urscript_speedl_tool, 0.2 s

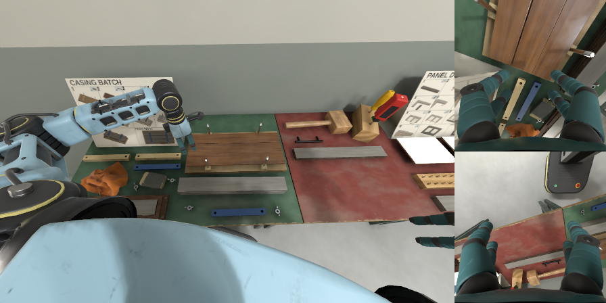R 439 327 6, 0 100 0, -96 0 27, 112, tips 19 -66 131, 19 66 131, -19 66 131, -19 -66 131. L -164 494 350, 1 100 0, 41 0 -91, 62, tips 19 39 131, 19 -40 131, -19 -40 131, -19 39 131. Base. Head 16 58. Camera 618, 0 85 53, 100 0 0

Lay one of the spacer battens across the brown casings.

speedl(in_tool([0.000, 0.000, 0.000, 0.00, 0.00, 0.00]), a=5) # right
rq_move(0) # right
set_thumb([0.000, 0.000, 0.000]) # right
set_index([0.000, 0.000, 0.000]) # right
set_middle([0.000, 0.000, 0.000]) # right
set_ring([0.000, 0.000, 0.000]) # right
speedl(in_tool([-0.094, -0.037, 0.022, 0.00, -0.01, 0.26]), a=5) # left
rq_move(151) # left
set_thumb([0.000, -0.061, 0.000]) # left
set_index([0.000, 0.059, 0.000]) # left
set_middle([0.000, 0.059, 0.000]) # left
set_ring([0.000, -0.060, 0.000]) # left
set_base([0.000, 0.000, 0.00])
set_head([0.00, 0.00])
